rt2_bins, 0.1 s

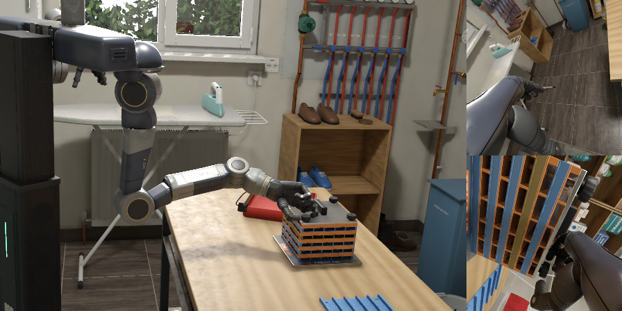R 399 -537 134, -26 -90 -34, 96 -28 0, 22, tips 17 21 106, 17 72 108, 6 44 75, -10 40 66, -22 39 60. L 336 358 363, 0 0 -100, -100 0 0, 96, tips 15 12 123, 21 -106 124, 4 -106 125, -13 -107 122, -28 -104 102. Base. Camera -905 -1399 746, 72 63 -28, 67 -74 6

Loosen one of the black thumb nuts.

0 128 128 128 128 128 128 196 128 128 128 128 128 128 128 128 128 128 128 128 128 128 128 128 128 128 128 128 128 0 128 128 128 128 128 128 128 128 128 128 128 128 128 128 128 128 128 128
